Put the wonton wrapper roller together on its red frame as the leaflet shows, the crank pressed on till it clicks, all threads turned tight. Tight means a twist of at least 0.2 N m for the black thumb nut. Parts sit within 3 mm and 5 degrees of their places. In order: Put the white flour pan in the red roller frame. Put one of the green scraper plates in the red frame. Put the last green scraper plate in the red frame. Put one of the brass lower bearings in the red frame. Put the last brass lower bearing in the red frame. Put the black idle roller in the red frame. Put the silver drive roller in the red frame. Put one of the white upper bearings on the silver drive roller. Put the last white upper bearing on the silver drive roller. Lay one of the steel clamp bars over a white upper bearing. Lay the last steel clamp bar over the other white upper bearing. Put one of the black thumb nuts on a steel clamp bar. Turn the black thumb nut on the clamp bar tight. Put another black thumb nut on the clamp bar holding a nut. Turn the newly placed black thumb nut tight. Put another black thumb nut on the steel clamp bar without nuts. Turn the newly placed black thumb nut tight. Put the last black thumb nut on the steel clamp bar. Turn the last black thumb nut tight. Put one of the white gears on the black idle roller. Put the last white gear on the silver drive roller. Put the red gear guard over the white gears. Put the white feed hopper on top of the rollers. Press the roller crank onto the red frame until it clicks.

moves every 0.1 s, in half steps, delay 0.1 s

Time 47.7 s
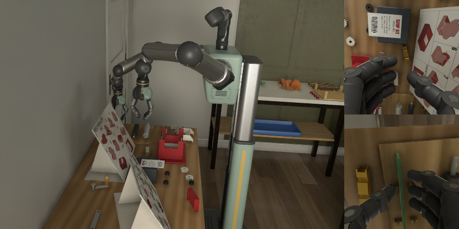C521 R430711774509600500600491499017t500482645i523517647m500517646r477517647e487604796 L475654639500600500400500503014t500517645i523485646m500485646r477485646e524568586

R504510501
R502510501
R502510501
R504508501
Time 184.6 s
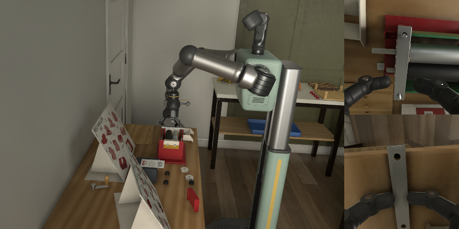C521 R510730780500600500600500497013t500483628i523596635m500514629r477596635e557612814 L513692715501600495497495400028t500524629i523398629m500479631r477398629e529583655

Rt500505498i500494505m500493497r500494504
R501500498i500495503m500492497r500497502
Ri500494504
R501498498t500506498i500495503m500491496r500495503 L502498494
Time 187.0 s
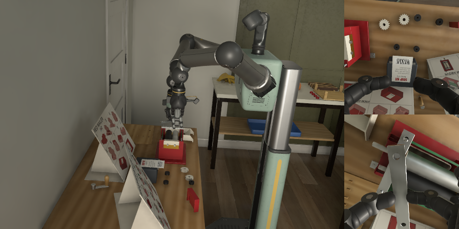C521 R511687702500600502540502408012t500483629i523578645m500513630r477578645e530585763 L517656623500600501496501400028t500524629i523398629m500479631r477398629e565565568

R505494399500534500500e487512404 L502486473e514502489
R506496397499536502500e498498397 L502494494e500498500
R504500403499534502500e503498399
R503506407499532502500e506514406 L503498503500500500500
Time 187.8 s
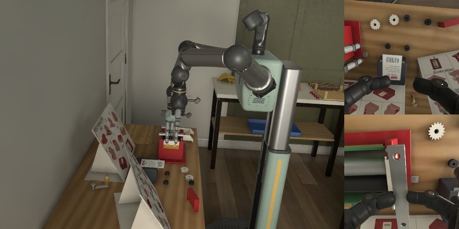C521 R512692667500600502497502400012t500483629i523578645m500513630r477578645e529591731 L517654617500600500496500400028t500524629i523398629m500478631r477398629e567565566

hold
hold
hold
hold
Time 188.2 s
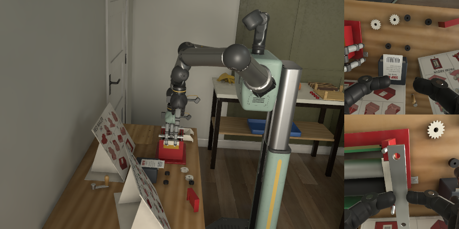C521 R512693667500600502497502400012t500483629i523578645m500513630r477578645e529591732 L517654617500600500496500400028t500524629i523398629m500478631r477398629e567565566

R501496504
L503498505
R503498505
hold
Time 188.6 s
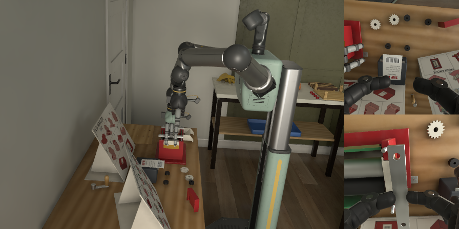C521 R512693667500600502497502400012t500483629i523578645m500513630r477578645e529591732 L517654617500600500496500400028t500524629i523398629m500478631r477398629e567565566

L503498503
hold
R504496501502500501500
R508496502504500501500
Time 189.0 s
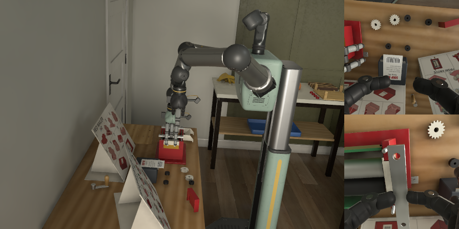C521 R512693667500600502497502400012t500483629i523578645m500513630r477578645e529591732 L517654617500600500496500400028t500524629i523398629m500478631r477398629e567565566

R508496502504502501500
R506498502
hold
hold
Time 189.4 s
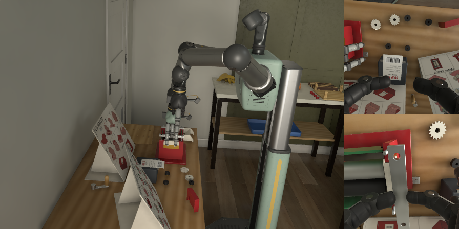C521 R513693667499600504496504400012t500483629i523578645m500513630r477578645e530591730 L517654617500600500496500400028t500524629i523398629m500478631r477398629e567565566

hold
R504502514
R503506524
R503508524
R503510518
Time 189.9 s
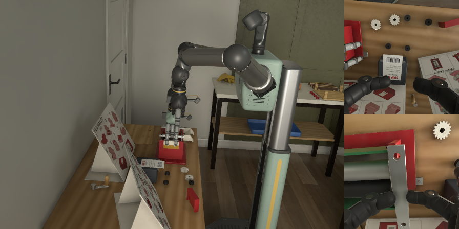C521 R513694671499600504496504400012t500483629i523578645m500513630r477578645e529592734 L517654617500600500496500400028t500524629i523398629m500478631r477398629e567565566

R503510509
R501508504
hold
hold
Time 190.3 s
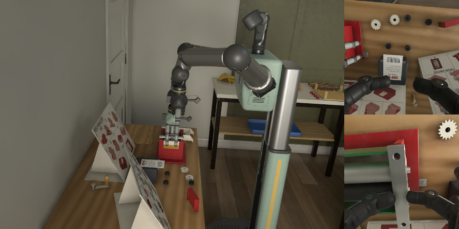C521 R513696672499600504496504400012t500483629i523578645m500513630r477578645e529593734 L517654617500600500496500400028t500524629i523398629m500478631r477398629e567565566

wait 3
R504506501
R504516501
R503516503
R501510502
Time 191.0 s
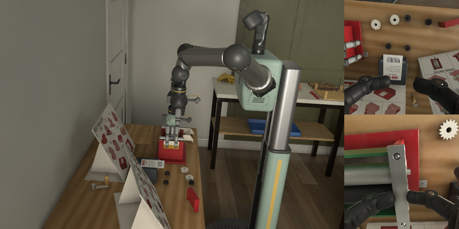C521 R513699672499600504496504400012t500483629i523578645m500513630r477578645e528595734 L517654617500600500496500400028t500524629i523398629m500478631r477398629e567565566

hold
hold
R504500501t500507497m500490495
Rt500502499m500497499
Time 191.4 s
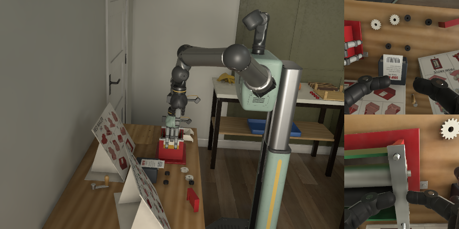C521 R513700672499600504496504400013t500483630i523578645m500513630r477578645e528595734 L517654617500600500496500400028t500524629i523398629m500478631r477398629e567565566

Rt500499500m500501500
hold
Rt500499500
Rt500498500m500502500
Rt500496500m500504500
Rt500493500i500508496m500507500r500508496
Rt500495500i500514492r500514492
Ri500515491r500514492
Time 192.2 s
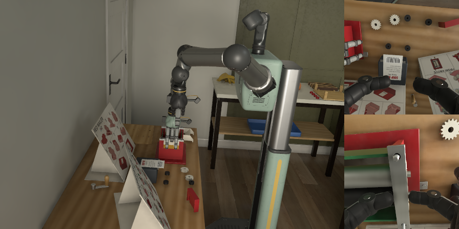C521 R513700672499600504496504400023t500478629i523582643m500519630r477582643e528595734 L517654617500600500496500400028t500524629i523398629m500478631r477398629e567565566

Ri500513491r500513491
Ri500512491r500512491
R501496502r500509493
R501484502t500501500r500506495
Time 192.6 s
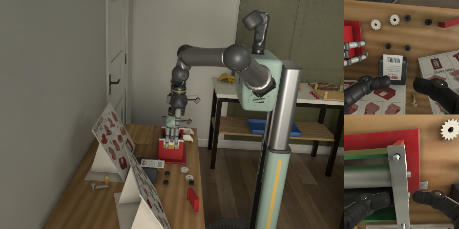C521 R513700672499600504496504400027t500476629i523599632m500521630r477599633e528595734 L517654617500600500496500400028t500524629i523398629m500478631r477398629e567565566

R503472503t500501500i500502498
R503464503
R501464502i500501499
R501478502
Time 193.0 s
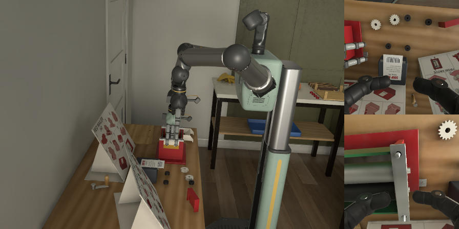C521 R513693672499600504496504400027t500477629i523602630m500521630r477602629e529591735 L517654617500600500496500400028t500524629i523398629m500478631r477398629e567565566

R502492501
hold
hold
hold
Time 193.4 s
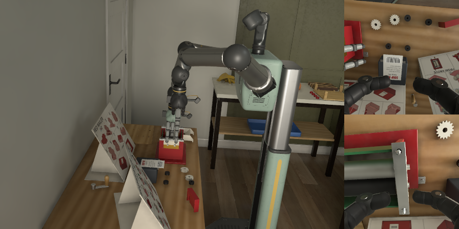C521 R513692672499600504496504400027t500477629i523602629m500521630r477602629e529591735 L517654617500600500496500400028t500524629i523398629m500478631r477398629e567565566

Lt500505506m500494506
Lt500521515m500478514
Lt500535517m500460516
Lt500544510m500456509
Lm500469501
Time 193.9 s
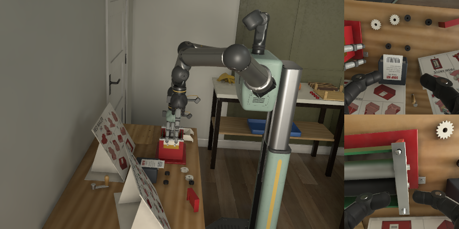C521 R513692672499600504496504400027t500477629i523602629m500521630r477602629e529591735 L517654617500600500496500400096t500555647i523398629m500441648r477398629e567565566

Lt500521498m500485498
hold
hold
R506486529e499486523 L500526508500498500500t500499499m500502500
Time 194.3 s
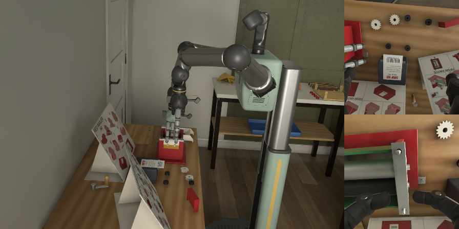C521 R513692672499600504496504400027t500477629i523602629m500521630r477602629e529591735 L517654617500600500496500400126t500575645i523398629m500426647r477398629e567565566

R509474559e498474554 L495556517500496500500t500495500m500506500
R509468582498500499500e499474579 L491574524500496500500t500492500m500509500
R509462595e503472593 L489586528500496500500t500491500m500510500e449542516
R510460599e515456590 L492592527500496500500t500490500m500510500e447556515
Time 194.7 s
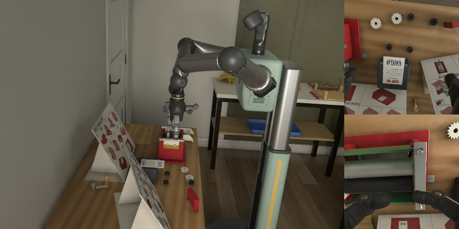C521 R515687685499600504496504400027t500477629i523602629m500521630r477602629e529585752 L515667621500600500499500400117t500569646i523398629m500434647r477398629e558571569

R512460598e524446587 L492596525499494502500t500492499m500510499e450566514
R512460591498500499500e528456586 L491592524499494502500t500493499m500511499e453568517
R511460593e531470591 L491590524499496502500t500494499m500511500e454564522
R511462595e535478590 L490590526501496502500t500493499m500511500e460568523
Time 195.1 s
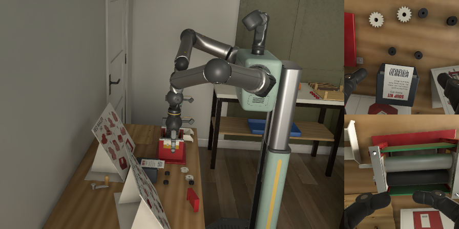C521 R516678706499600502496502400027t500477629i523602629m500521630r477602629e535575772 L512689626501600500503500400095t500559645i523398629m500447646r477398629e548585573

R510462599501500498500e542480588 L489594528502494501500t500493500m500511501e461568526
R510462597e547482585 L491592522t500492500m500511500e467564528
R511460595e552482583 L492586519499496502500t500491500m500512500e473570521
R513460596498500499500e559488581 L498572512t500491500m500512500e485564514
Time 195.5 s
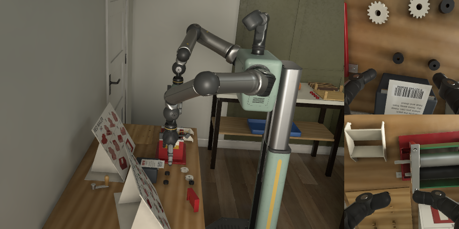C521 R518670727499600502496502400027t500477629i523602629m500521630r477602629e547570792 L509710631501600500507500400074t500552645i523398629m500460647r477398629e540600578

R511460595e563490575 L503554505t500491500m500512500e490542512
R511460595e569478563 L502528501t500491500m500505500
R511462593e569480554 Lt500491500m500504500
R510462591e565494553 L502498499t500490500m500502500
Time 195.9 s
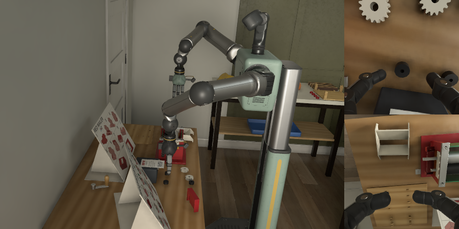C521 R521660751499600501497501400027t500477629i523602629m500521630r477602629e563567808 L509720633500600500507500400052t500541645i523398629m500471647r477398629e539606580

R509464586501500498500e558504549 Lt500489500
R508472569e544504534 Lt500499500m500503500
R506480550500500500500e532496518 L500500500500498500500t500496499i500502502m500509498r500502502
R503488526e517492505 Lt500498500i500499500m500501500r500499500
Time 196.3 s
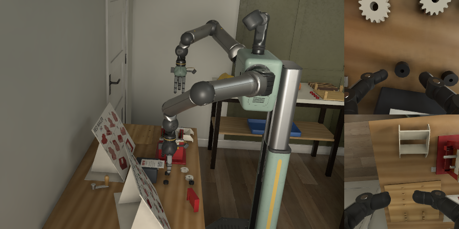C521 R522655766500600500497500400027t500477629i523602629m500521630r477602629e575568817 L509719633500600500508500400043t500534645i523398629m500474647r477398629e539606580

R503494505e501496498 L502498499t500495500m500498500
Lt500495500
Lt500497499i500501500m500503499r500501500
Lt500494499i500503502m500512497r500503502
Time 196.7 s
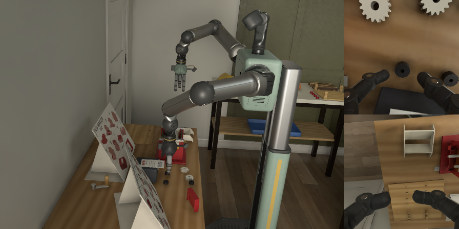C521 R522654768500600500497500400027t500477629i523602629m500521630r477602629e575567817 L509720632500600500508500400038t500530645i523398630m500474646r477398630e539606580

Lt500499500i500498498m500499500r500498498
L502502501i500496496r500498498
L501506498i500496496r500498498
L499508498i500496496m500496501r500497498
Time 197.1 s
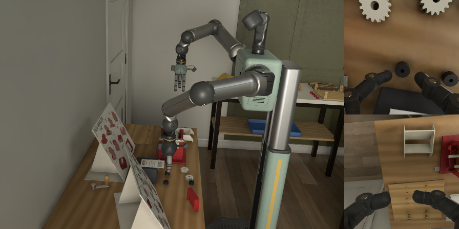C521 R522654768500600500497500400027t500477629i523602629m500521630r477602629e575567817 L509720633500600500508500400034t500528644i523401633m500476646r477402633e539606580

L499510498r500497498
L498510499i500494494r500496497
L500510500i500496496r500497497
R502498501 L500508500
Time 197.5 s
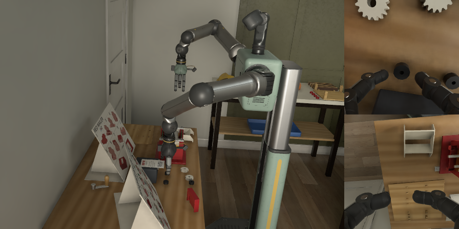C521 R522654768500600500497500400027t500477629i523602629m500521630r477602629e575567817 L508722632500600500508500400037t500528645i523401633m500474647r477400631e539608581

L502510499i500496496
L502510499i500496496
L502510499i500494494
L500508500
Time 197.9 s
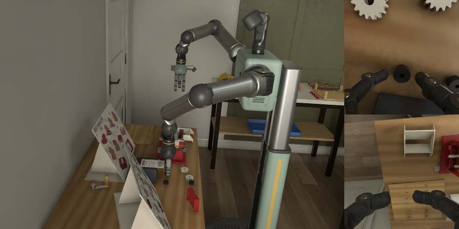C521 R522654768500600500497500400027t500477629i523602629m500521630r477602629e575567817 L508725632500600500508500400037t500528645i523402633m500474647r477398629e538609581

L500506500i500496496
Li500496496
L502500499
Li500496496
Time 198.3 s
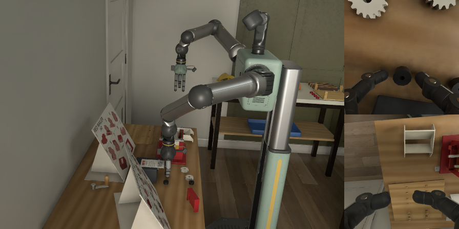C521 R522654768500600500497500400027t500477629i523602629m500521630r477602629e575567817 L508726632500600500508500400037t500528645i523402633m500474647r477398629e538610581

hold
Lt500497500m500504500
Lt500493500m500507500
Lt500490500m500510500
Lt500499500m500502499
Lt500489497i500497498m500517494r500503502
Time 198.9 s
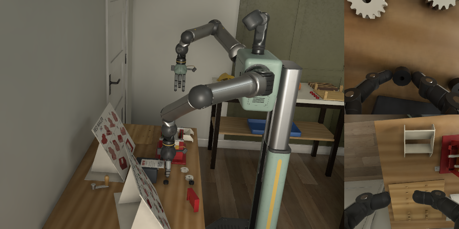C521 R522654768500600500497500400027t500477629i523602629m500521630r477602629e575567817 L508726632500600500508500400024t500522645i523402633m500480647r477398629e538610581

Lt500476489i500499500m500536480r500506505
Lt500464480i500503502m500548465r500506505
Lt500465479i500507505m500547465r500506505
Lt500465480i500507505m500548465r500506505
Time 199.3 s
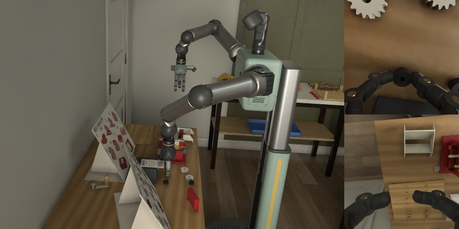C521 R522654768500600500497500400027t500477629i523602629m500521630r477602629e575567817 L508726632500600500508500400018t500519643i523409638m500483645r477405635e538610581

Li500503502r500507505
Li500501500r500507504
Lr500507504
Lr500507504
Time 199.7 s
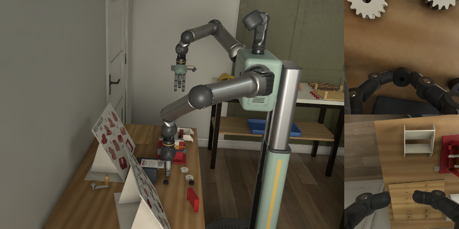C521 R522654768500600500497500400027t500477629i523602629m500521630r477602629e575567817 L508726632500600500508500400018t500519643i523415642m500483645r477412640e538610581

L507484498r500507504
L515460498r500507504
L518442497
L520432496500502500500e514458481
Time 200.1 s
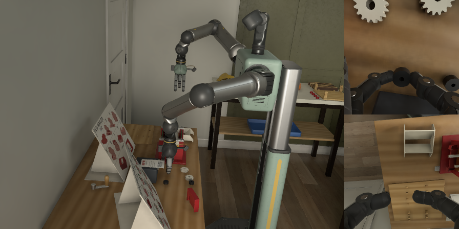C521 R522654768500600500497500400027t500477629i523602629m500521630r477602629e575567817 L510719632500600500508500400018t500519643i523416643m500483645r477420644e540606578

L513420498500504500500
L506410500500504500500
L501408504500504500500
L497408511501504498500
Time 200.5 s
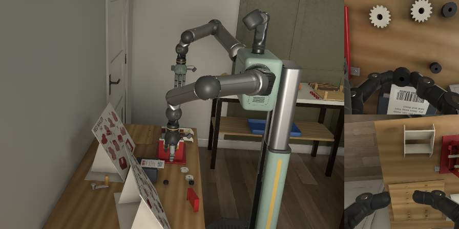C521 R522654768500600500497500400027t500477629i523602629m500521630r477602629e575567817 L512700632499600500505500400018t500519643i523416643m500483645r477421645e544596574

L490418534501504498500e488454526
L483440562498504499500e468458551
L478460581498504499500
L473472590500504500500
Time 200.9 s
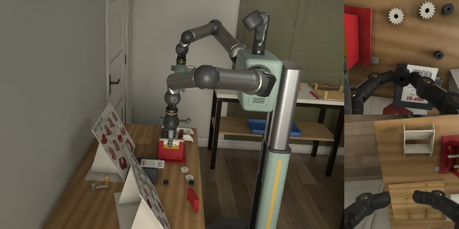C521 R522654768500600500497500400027t500477629i523602629m500521630r477602629e575567817 L508686644500600500502500400018t500519643i523416643m500483645r477421645e539587583

L473478590500504500500
L475480591500506500500e461474588
L476484587e468468591
L476492580502504501500e474484586
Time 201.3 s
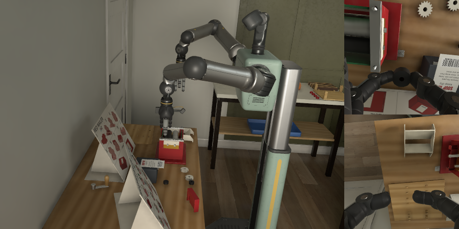C521 R522654768500600500497500400027t500477629i523602629m500521630r477602629e575567817 L502682664500600500499500400018t500519643i523416643m500483645r477421645e530582602

L481508561502504501500e480508561
L493528531e485522535
L499530510
hold
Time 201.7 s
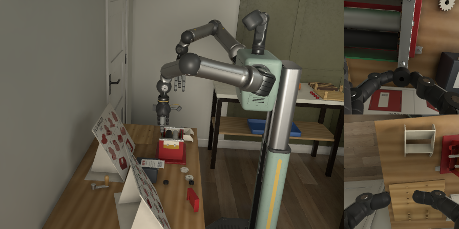C521 R522654768500600500497500400027t500477629i523602629m500521630r477602629e575567817 L499687674500600500497500400018t500519643i523416643m500483645r477421645e527585612

hold
L503498497
hold
hold
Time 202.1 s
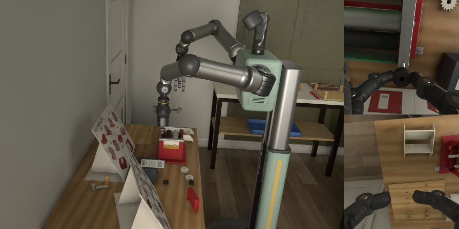C521 R522654768500600500497500400027t500477629i523602629m500521630r477602629e575567817 L499687673500600501497501400018t500519643i523416643m500483645r477421645e527585611

hold
L502498494
L502498494
hold
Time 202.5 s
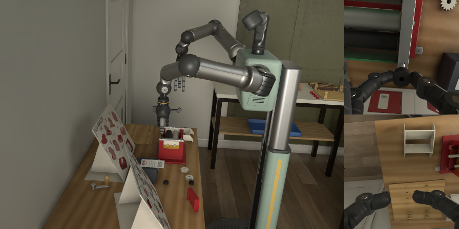C521 R522654768500600500497500400027t500477629i523602629m500521630r477602629e575567817 L499687673500600501497501400018t500519643i523416643m500483645r477421645e527585611

hold
L502512499
L503524497
L503526497
L501522498
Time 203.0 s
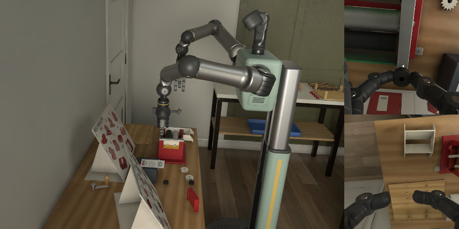C521 R522654768500600500497500400027t500477629i523602629m500521630r477602629e575567817 L499691673500600500497500400018t500519643i523416643m500483645r477421645e527588611

L501516498
L502510499
hold
hold
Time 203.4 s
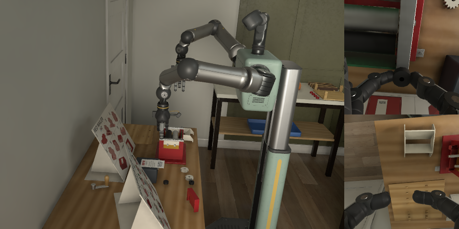C521 R522654768500600500497500400027t500477629i523602629m500521630r477602629e575567817 L499694673500600501497501400018t500519643i523416643m500483645r477421645e526589612

L502500499500520500500
L502500499500540500500
L502500499499550502500
L503500497499552502500e500484513
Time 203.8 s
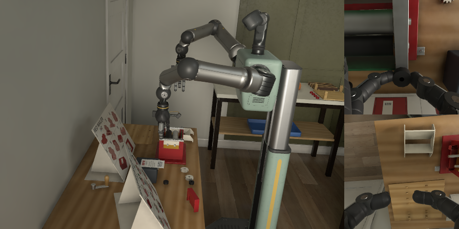C521 R522654768500600500497500400027t500477629i523602629m500521630r477602629e575567817 L499694673500600501478501402018t500519643i523416643m500483645r477421645e526588612

L503500497500554500500
L503500497500552500500
L503500497500532500500
L503500497500510500500
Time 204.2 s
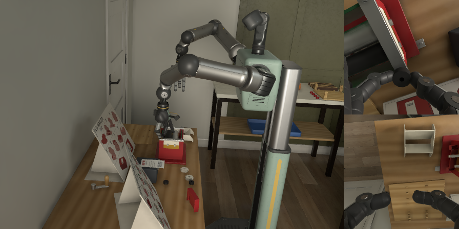C521 R522654768500600500497500400027t500477629i523602629m500521630r477602629e575567817 L499694673500600500443500418018t500519643i523416643m500483645r477421645e527585614

hold
hold
L502498499t500482492i500497499m500529486
L503496497t500501500i500499500m500501500
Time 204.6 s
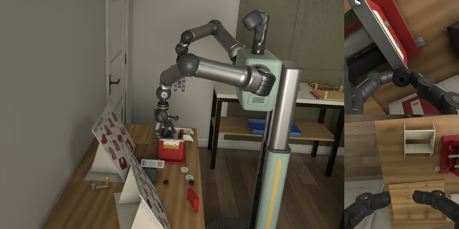C521 R522654768500600500497500400027t500477629i523602629m500521630r477602629e575567817 L499694673500600500441500419018t500519643i523416643m500483645r477421645e527585614

L511496493m500500501
L520496489i500502501m500500499
L534498500t500500499m500500499
L537498515t500501500i500501500m500499500r500498499
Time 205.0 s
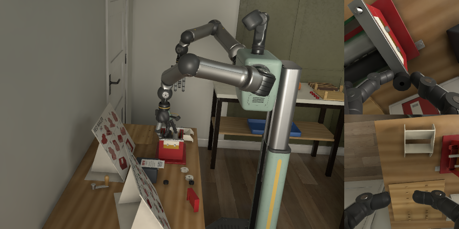C521 R522654768500600500497500400027t500477629i523602629m500521630r477602629e575567817 L503693672500600500442500419022t500522644i523417643m500482645r477421645e527585612

L510498522t500501500i500496498m500496501r500496498
L478498525
L460498534m500498500
L457498539
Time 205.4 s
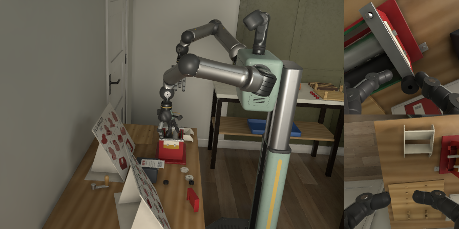C521 R522654767500600500497500400027t500477629i523602629m500521630r477602629e575567817 L499693676500600500442500418034t500531645i523413641m500479646r477417643e526586616

L458498502t500490498e498498514
L459498456t500490498
L489496447t500497499i500493495m500499500r500491495
L526498462t500501501i500490493m500498501r500487492
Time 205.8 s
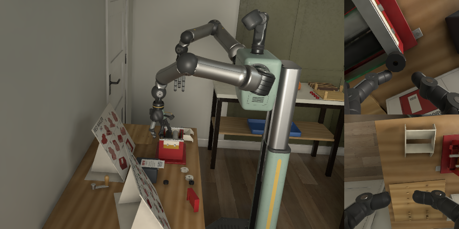C521 R522654769500600500496500400027t500477629i523602629m500521630r477602629e575567817 L493693672500600500442500419026t500522644i523412641m500478646r477415642e526585615

L540500466i500493495r500488492
L546502466i500495496r500492494
L547500504i500494495m500512498
L545500545t500501500i500495496m500511497
